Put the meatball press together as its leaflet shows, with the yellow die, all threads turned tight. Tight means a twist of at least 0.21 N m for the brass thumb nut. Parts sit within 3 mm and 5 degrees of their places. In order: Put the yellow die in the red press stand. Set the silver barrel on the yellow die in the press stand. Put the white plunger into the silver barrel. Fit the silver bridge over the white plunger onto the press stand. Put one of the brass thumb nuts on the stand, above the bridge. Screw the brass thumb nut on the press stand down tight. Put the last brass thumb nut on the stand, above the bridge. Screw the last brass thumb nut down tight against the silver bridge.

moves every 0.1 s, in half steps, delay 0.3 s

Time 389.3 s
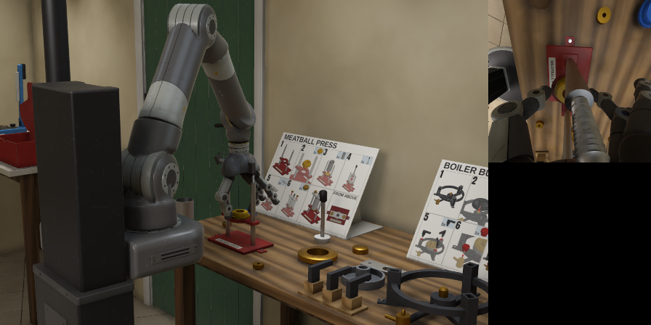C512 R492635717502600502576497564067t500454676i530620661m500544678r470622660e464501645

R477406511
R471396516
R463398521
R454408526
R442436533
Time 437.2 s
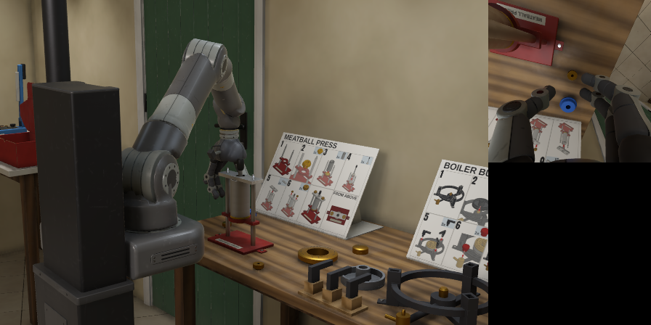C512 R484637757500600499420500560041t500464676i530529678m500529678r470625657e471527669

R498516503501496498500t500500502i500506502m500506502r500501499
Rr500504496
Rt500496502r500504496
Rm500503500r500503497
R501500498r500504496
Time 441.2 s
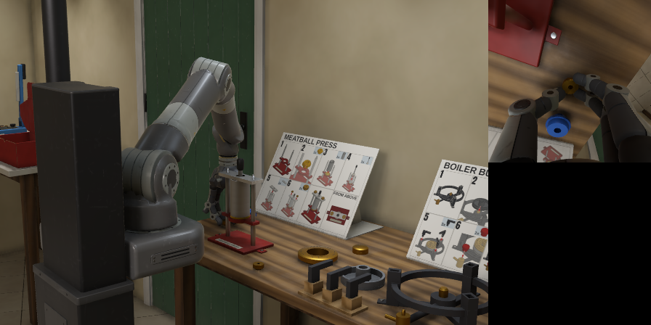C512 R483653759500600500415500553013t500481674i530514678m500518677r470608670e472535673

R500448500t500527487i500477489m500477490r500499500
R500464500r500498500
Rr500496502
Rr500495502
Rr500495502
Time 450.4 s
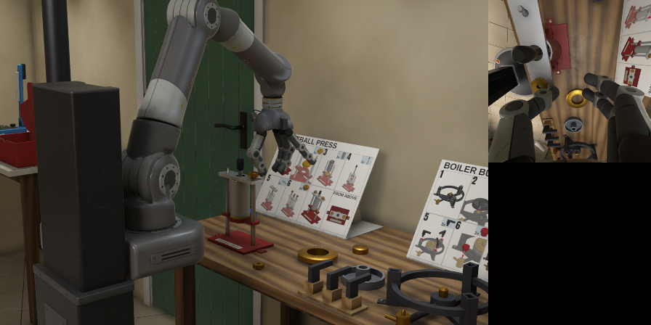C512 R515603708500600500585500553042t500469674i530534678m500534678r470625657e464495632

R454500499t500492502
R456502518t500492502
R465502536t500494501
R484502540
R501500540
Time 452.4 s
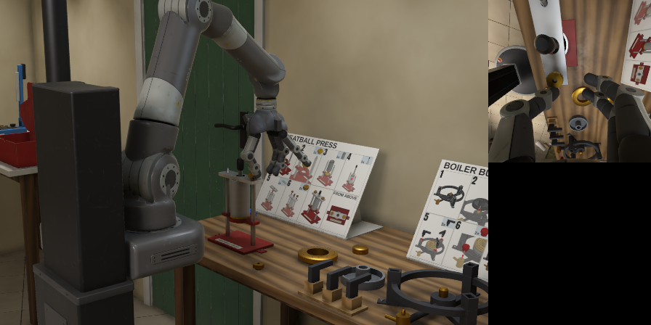C512 R509603704500600500585500553045t500466676i530534678m500534678r470625657e460492628

hold
Rt500501500
R494500508t500502500
R487500522t500503500
R488500534
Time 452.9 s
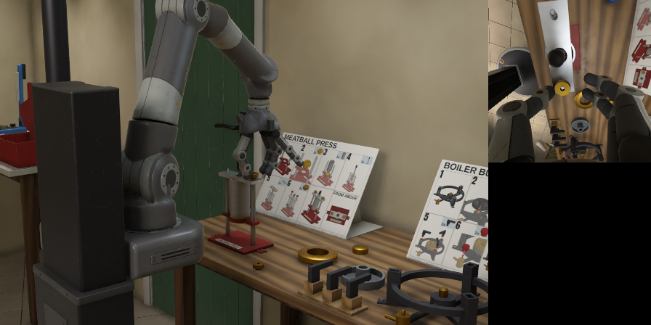C512 R506603705500600500585500553050t500461677i530534678m500534678r470625657e459492629

R499500539t500504499
R516500536
R530500526t500504499
R538500512t500505499
R544500497
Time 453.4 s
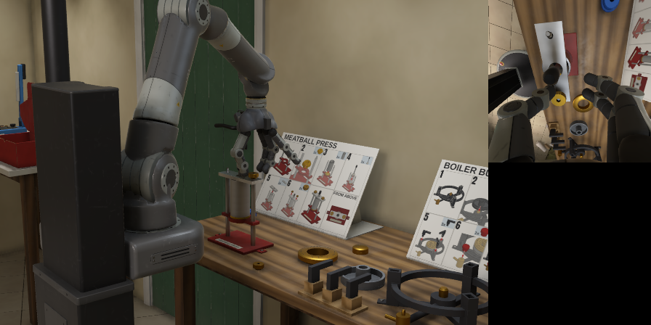C512 R505603714500600499585500553049t500462676i530534678m500534678r470625657e461495634

R541500480
R535500464
R517500458
R500502458
R484500464t500497501
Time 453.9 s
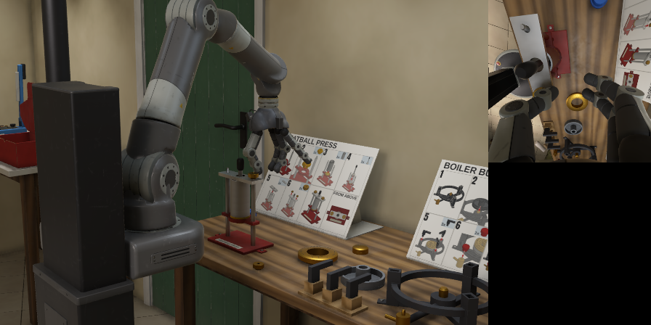C512 R514603713500600500585500553043t500468675i530534678m500534678r470625657e464497636

R470500469t500495501
R461500482t500493501
R456500500t500492501
R457502519t500492501
R466502535t500494501
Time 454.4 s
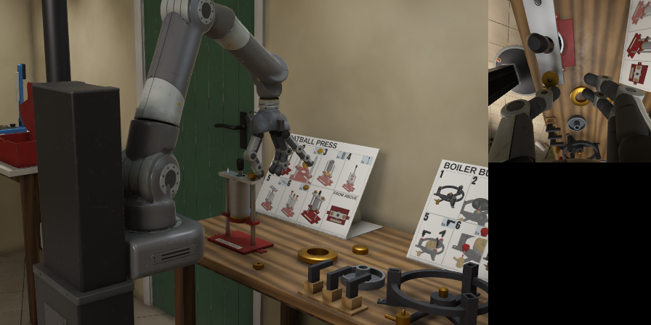C512 R511603704500600500585500553042t500469675i530534678m500534678r470625657e461493629

R484502540
R501500540t500500501
R515500535t500502500
R528500527t500504500
R537500514t500505499
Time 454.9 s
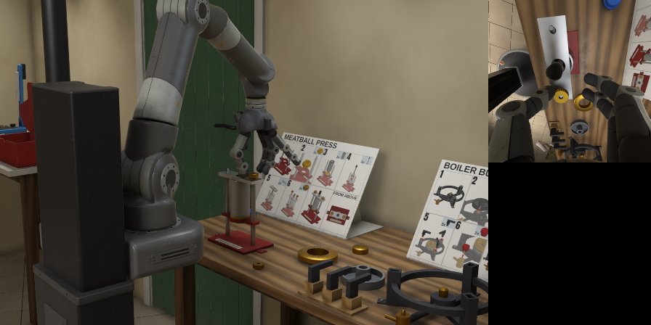C512 R504603712500600500585500553052t500459676i530534678m500534678r470625657e460494633

R543500498t500506499
R541500480t500506499
R537500462t500504499
R520500455t500501500
R498502457t500499500
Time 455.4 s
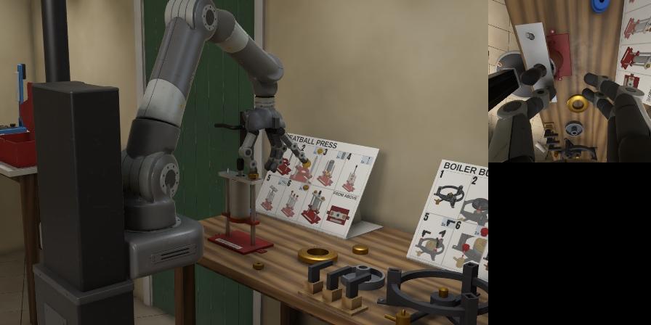C512 R512603715500600500585500552044t500466675i530534678m500534678r470625657e464497637

R484500464t500498501
R472500470t500496501
R462500485t500494502
R454500502t500493502
R457500519t500493502
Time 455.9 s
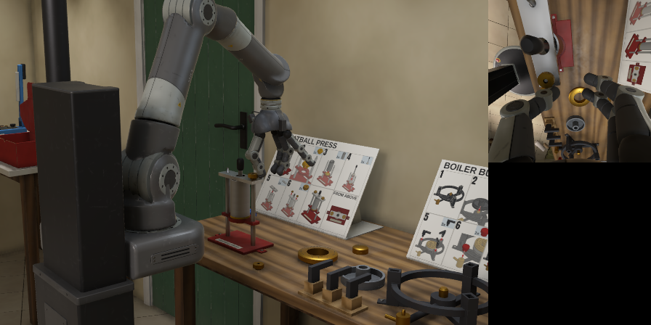C512 R513603705500600500585500553041t500470675i530534678m500534678r470625657e462493630

R466502535t500495501
R484502540t500498500
R500500542
R515500535t500501499
R528500527t500503499
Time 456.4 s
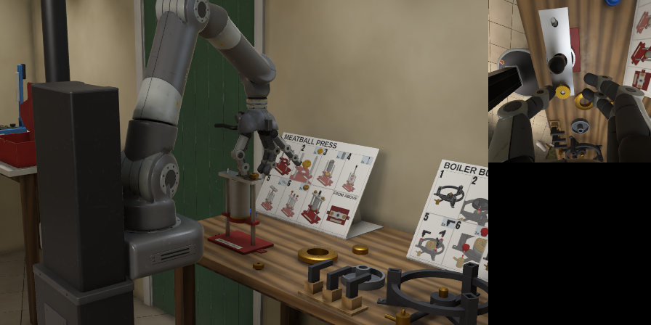C512 R504603709500600500585500553050t500461677i530534678m500534678r470625657e460493631

R537502514t500504499
R543502498t500505499
R541500480t500506499
R537500462
R527500448t500502500
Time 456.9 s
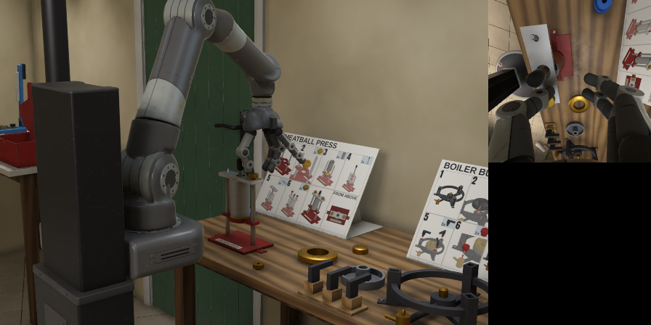C512 R510603716499600500585501553049t500462676i530534678m500534678r470625657e464497637

R505500452
R484500464t500498501
R470500474
R460500484t500496501
R456500500t500496500
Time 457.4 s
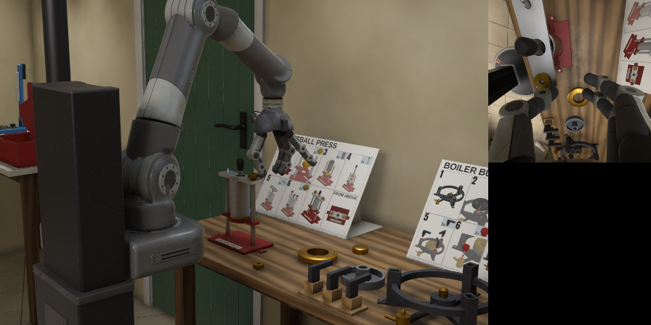C512 R514603706500600500585500553042t500468675i530534678m500534678r470625657e463494631

R457500519t500495500
R466500535t500497500
R475500531
R484502513t500501500
R494500488
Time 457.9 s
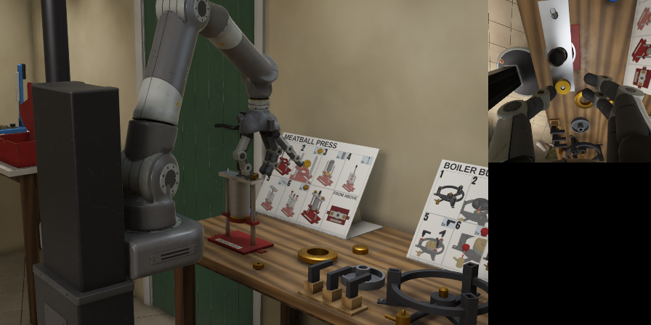C512 R504603707500600500585500553048t500463676i530534678m500534678r470625657e459493629

R509500463501500498500t500502500
R516500460501496498500
R509500477501488498500t500501500
R504500498500474500500t500505500i500495500m500496500
R504500505500456500500
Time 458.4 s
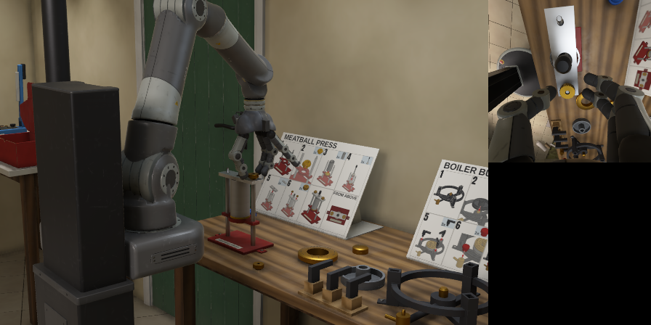C512 R504603703501600500584499554047t500464676i530534678m500534678r470625657e458491626

R504500505500442500500t500505500m500496500
R504500505500432500500t500504500i500496500m500496500
R503500507500432500500m500498500
R503500507500442500500t500513497i500490498m500491498r500497503
R502500504500462500500t500504499i500498499m500498499r500499500
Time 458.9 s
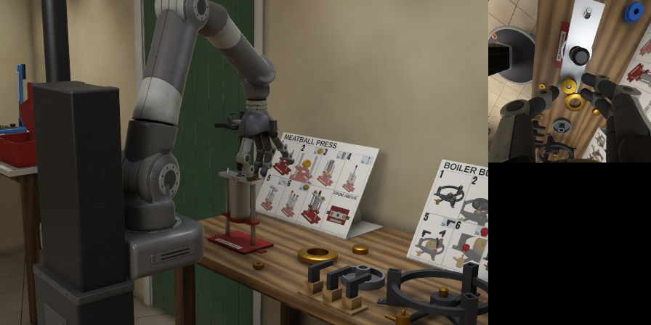C512 R505603704501600501552499585037t500469676i530529678m500529678r470625657e460491626

R502500501500484500500t500512497i500491498m500491498r500497502
R500500500500496500500t500495501i500504501m500503501r500502498
Rt500493502m500503502
Rt500491503
R499500502t500497501i500497501m500497501
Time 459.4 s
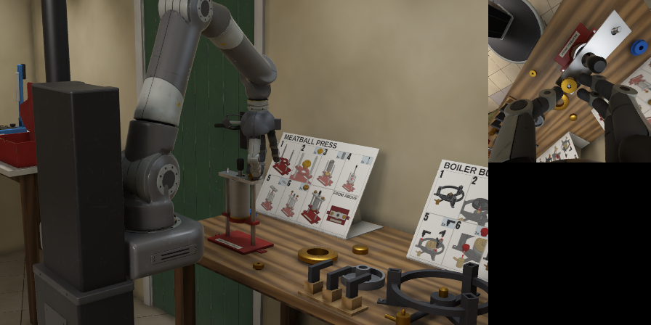C512 R505603704501600501524499597022t500477674i530521676m500522676r470622659e461492626

Ri500496500
R499502502m500495500
Ri500495500m500495500
R500502500m500495500
Ri500496500m500495500
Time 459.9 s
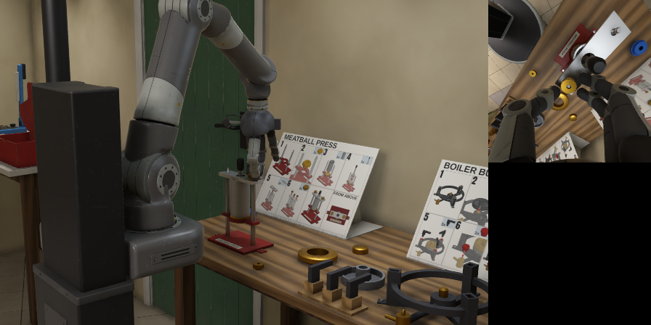C512 R505603705501600501524499597029t500471676i530523678m500522678r470625657e461492626

Ri500495500m500495500
Ri500495500m500494500
R500500497500506500500m500499500
R500500497500518500500i500495500m500500499
R498500496500538500500i500495500
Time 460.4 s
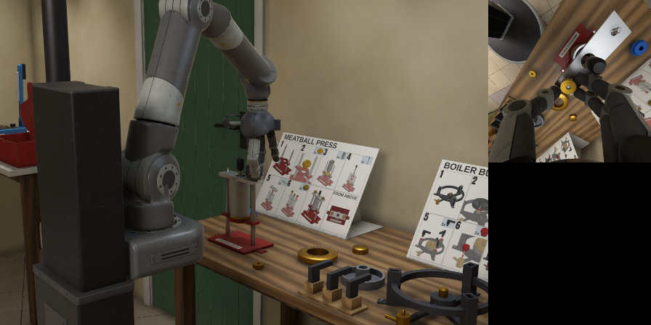C512 R505604705501600501524499597023t500471676i530516678m500517679r470625657e461492626

R497500493500560500500i500495500
R494500491500578500500i500495500
R494500491500586500500t500504499i500498499m500497499r500499501
R494500491500582500500t500514496i500492496m500489496r500494505
R497500490500570500500t500524491i500485492m500479492r500493506
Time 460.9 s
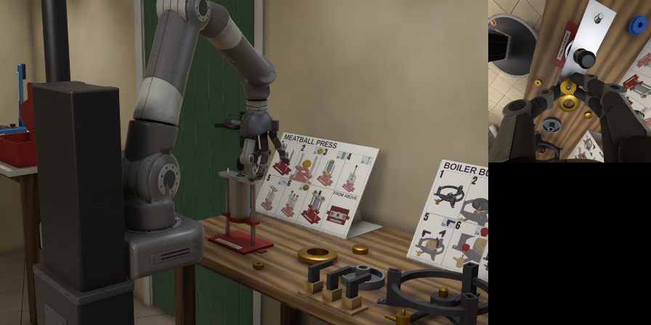C512 R504604704501600501564499577024t500471676i530510678m500518678r470625657e459491626

R497498493500546500500t500529487i500480489m500473488r500492506
R498498496500520500500t500526488r500492506
Rr500492506
Rr500492505
Rt500524489r500492505
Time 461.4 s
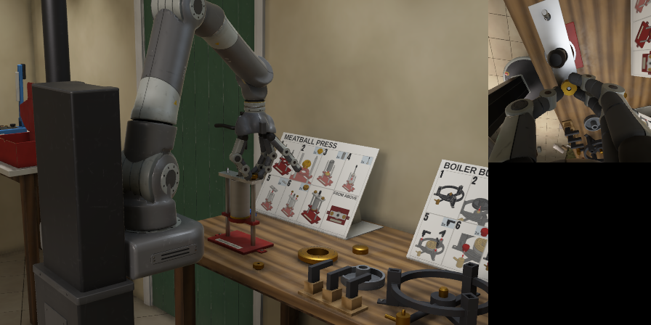C512 R503604703501600500594499534017t500477674i530506676m500517678r470616664e457491626

R500496497500516500500i500483491r500492505
R496496495500546500500r500492505
R493496495500566500500r500492505
R492496494502572501500i500486492m500474488r500492504
R493496495502556501500i500489493
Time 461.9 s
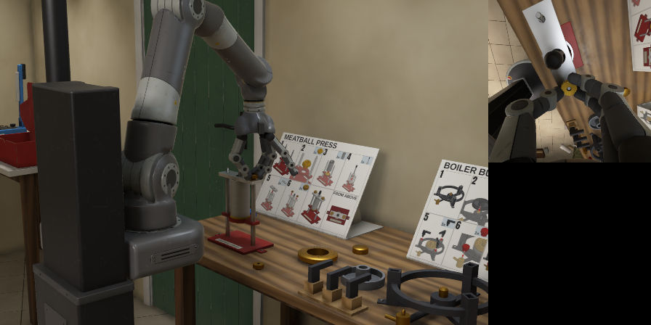C512 R503604703502600500598498518016t500478674i530504675m500517678r470604672e457491626

R496496495499528502500
Ri500490494m500471487r500497501
hold
R499496494502502501500i500491495
hold
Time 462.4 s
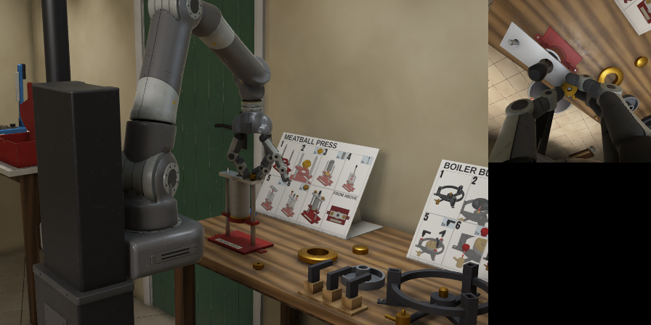C512 R502604703502600499598498480017t500478674i530501674m500519678r470596676e455491627

hold
R496496495502518501500
R496496495502530501500
R496496495500522500500i500492496
hold
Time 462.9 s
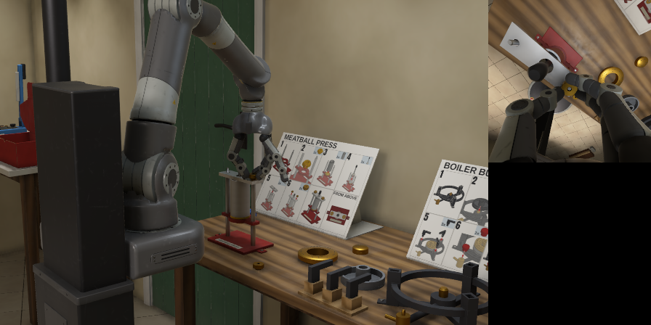C512 R501604703501600500597498476018t500478674i530501674m500519678r470594676e455491626

hold
Rt500518492i500495497m500477490
Rt500506498i500498499m500492497
Rt500499500i500501500m500501500
Rt500498500i500502500m500502500
R499498494t500497500i500503500m500502500
Rt500496500i500504500m500503500
Rt500490501i500521502m500506500r500514493
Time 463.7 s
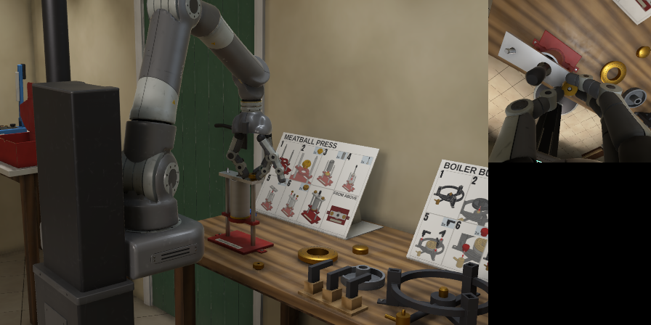C512 R501604703502600499595498467021t500477674i530502675m500521679r470594676e455491627

Ri500526502m500506499r500520489
Rt500495501i500531502m500503499r500522486
Rt500500501i500519502r500516489
R500498500i500505501m500501500r500513490
R500488500i500497501
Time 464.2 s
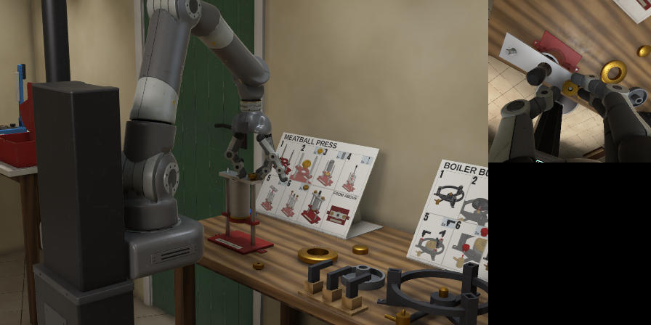C512 R501604702501600499594498466036t500468675i530521677m500528678r470609669e455491626

R500474497i500495500
R501462488
R503460475i500498500
R504486453
R505524435500502503500
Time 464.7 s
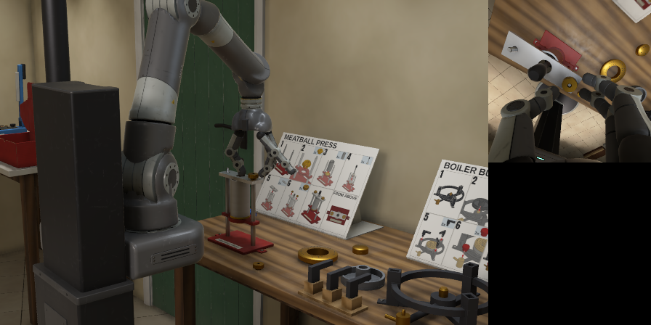C512 R501600702502600499594498467036t500469676i530530678m500528678r470624658e454490624

R506562429
R506588429
R503602431
R502606435
R503606436
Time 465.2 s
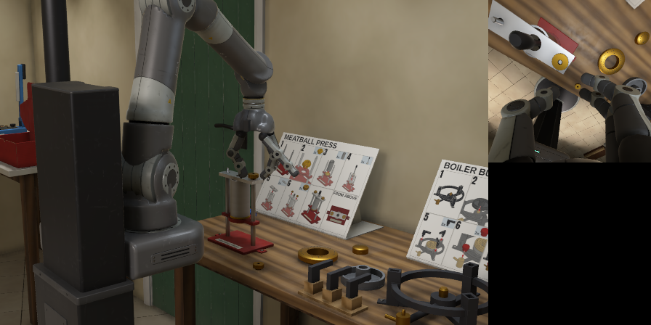C512 R502605686500600500594500466036t500469676i530529678m500529678r470624657e453487616

R505604437
R504592442
R503580451
R501558464
R500538476
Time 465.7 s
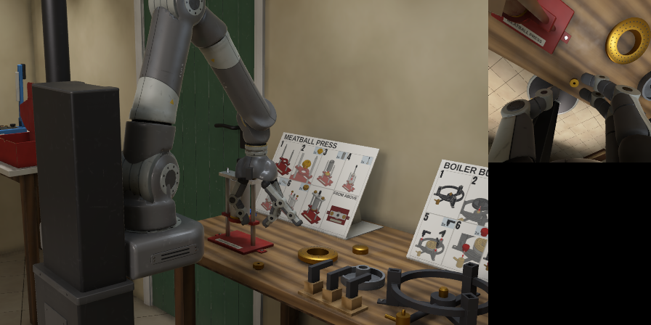C512 R503634669500600500594500466036t500469676i530529678m500529678r470624657e460491623

R501518488500500500500
hold
hold
hold
R500504500
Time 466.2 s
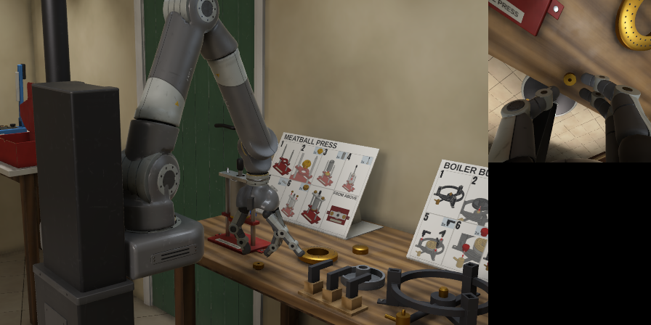C512 R503646662500600500594500466036t500469676i530529678m500529678r470624657e465493627

R501510498
R501518498
R503524500
R503530500501498498500
R500532500
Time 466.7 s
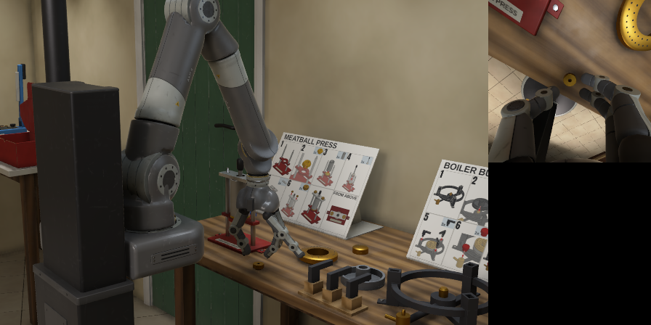C512 R504648661500600500594500466036t500469676i530529678m500529678r470624657e466494629

R498526499
R500518500
R500510500
hold
hold
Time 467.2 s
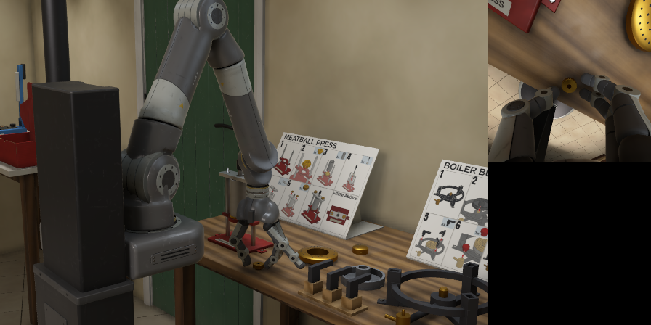C512 R504655661500600500594500467036t500469676i530529678m500529678r470624657e470498634

Rt500504500i500496500m500496500
Rt500505500m500495500
Ri500496500
Rt500505500i500495500m500495500
Rt500505500m500495500
Ri500496500
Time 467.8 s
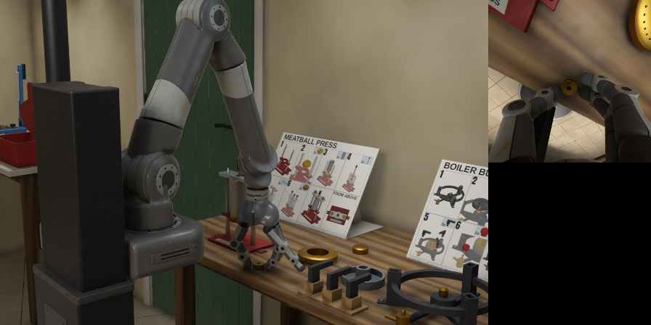C512 R504656661501600500594499467030t500472676i530525678m500525678r470624657e471498634

Rt500505500i500495500m500495500
Rt500499500m500501500
Rt500499500i500495500m500501500
Ri500495500
hold
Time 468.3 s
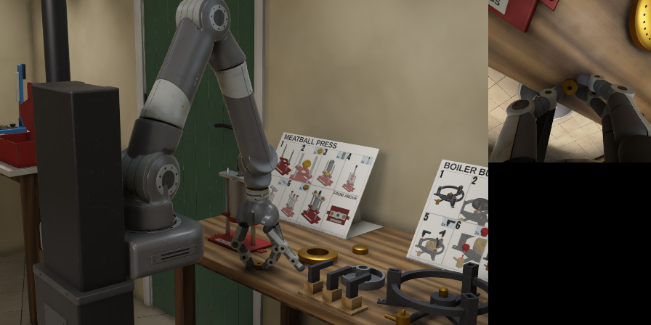C512 R504656661501600500594499467020t500477676i530519678m500520678r470624657e471498634

Ri500495500
Rt500505499i500497499m500496499
Rt500515495i500490496m500489496r500496503
Rt500518493i500488495m500486495r500493506
R500496500t500518492i500487494m500487495r500493506
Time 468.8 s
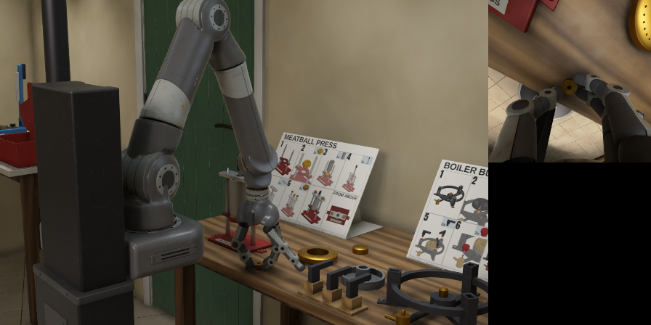C512 R504656661501600500594499467022t500476676i530514678m500521678r470624657e471498634

R500488500t500519492i500485493m500484494r500492506
R500476500r500492506
R500462500r500492506
R500448500t500519492i500484493m500483494r500492505
R501442498t500522489i500482491m500481492r500492505
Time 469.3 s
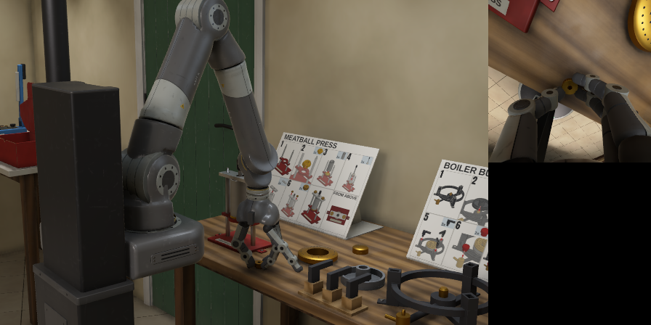C512 R504654661501600500594499467016t500480675i530513677m500519677r470615665e469496632

R501446498t500525488i500480490m500479491r500494504
R500456500t500526487i500479489m500478490r500493504
R500476500i500479490r500495503
Rr500498501
Rr500498501
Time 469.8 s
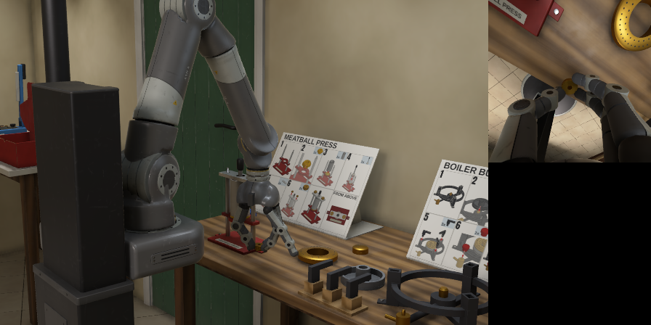C512 R504640661501600500594499467015t500480674i530513677m500518677r470605672e461490622

hold
R499496502
R497486508500496500500
R496472517500488500500
R494448530500478500500
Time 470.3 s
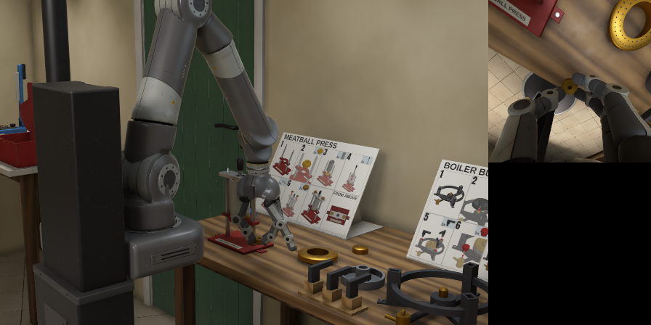C512 R504639661501600500594499467014t500481674i530512677m500518677r470600674e460490621

R490424542500470500500
R487406552500462500500
R486398558499458502500
R485398563499456502500
R485398566502454501500
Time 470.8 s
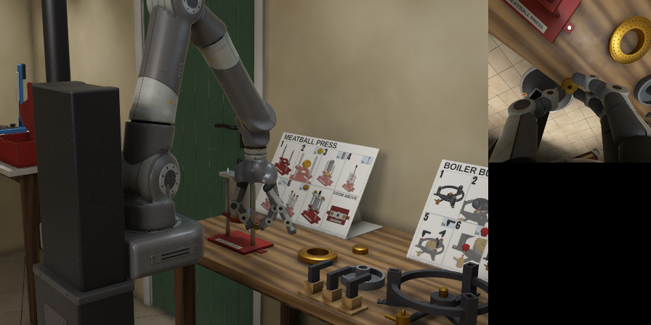C512 R502625669501600500599499485012t500481674i530513677m500516676r470600675e454487614

R485402570502450501500t500525488i500478489m500481492r500499500
R482410578500446500500
R480424587500440500500
R477438594500434500500r500497501
R477458599500430500500
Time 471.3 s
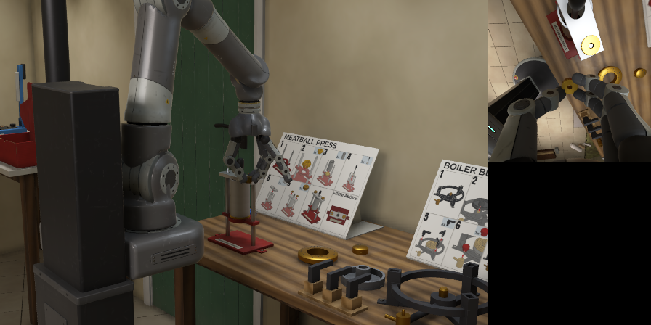C512 R498597687501600501595499530012t500481674i530512677m500516676r470599675e450486611

R477478601500428500500r500496501
R477500594500434500500
R478516583500442500500
R485522563503454500500
R490520542503470500500
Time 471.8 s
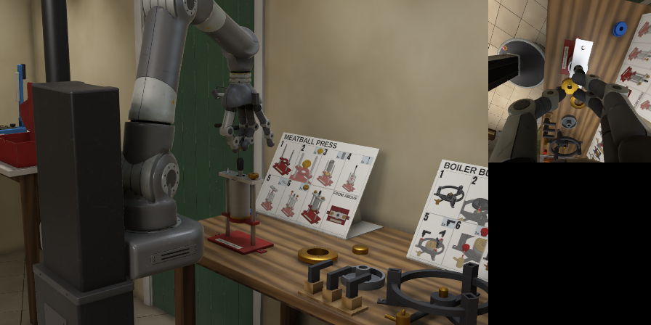C512 R491584713500600501558499581012t500481674i530512677m500516676r470595676e455491626

R494512518503486500500
R499504504
hold
hold
R500506500500500503500
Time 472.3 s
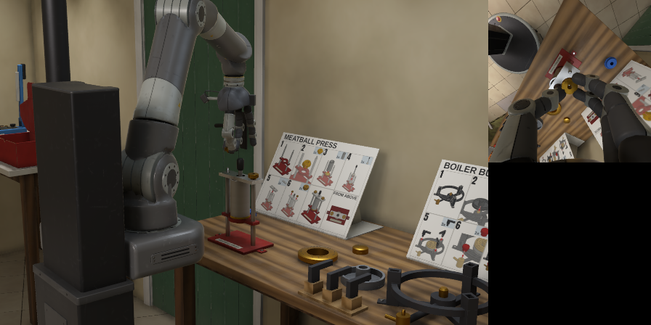C512 R488589726500600501531499595012t500481674i530512677m500516676r470594676e458494634

R497512500502500504500
R496524499504500508500e499502502
R494534498506500509500e502502504
R496538499504500508500
R497536500504500505500t500522490i500480490m500483493
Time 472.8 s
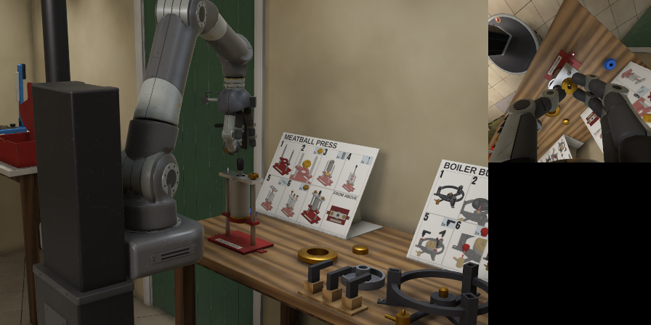C512 R488591726498600503531498595012t500481674i530512677m500516676r470594676e458495634

R497530500t500521491m500484494r500499501
R498524499t500516494i500484493m500488496
R500518500
R500512500500504500500
R498506499500514500500r500501500
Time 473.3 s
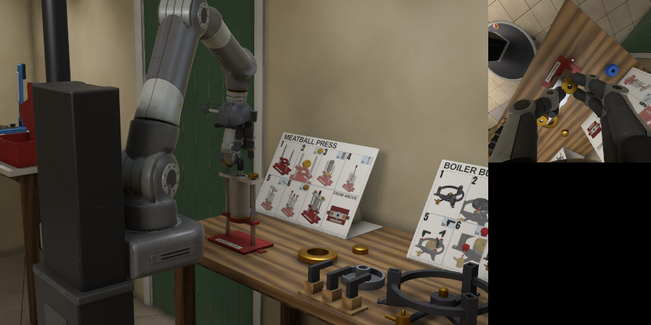C512 R487600726493600506531497595012t500481674i530512677m500516676r470594676e459496636

R498502496500524500500
R496500495500540500500t500518493i500483492m500487495
R495500494500552500500
R495500494500556500500t500519492i500481491m500486494
R495500494502556501500t500522490i500479490m500483493
